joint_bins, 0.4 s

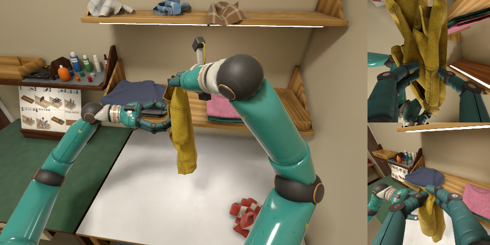R joints 131 63 -27 95 -99 90 -57, 517 -99 1390, 76 53 -38, 57 -82 -1, 0, tips 0 -7 145, 12 2 147, -12 9 145. L joints 98 46 -21 97 -79 53 59, 540 -50 1250, 19 -98 -8, 93 15 34, 37, tips 0 27 146, 12 -27 147, -12 -26 146. Torso joints 385. Base. Camera 47 -175 1601, 79 11 -60, 14 -99 -1

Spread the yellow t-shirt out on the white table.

128 128 128 128 128 128 128 0 128 128 128 128 128 128 128 128 128 130 124 124 127 124 125 130 74 128 128 128 128 128 128 128 128 128 128 128 128 128
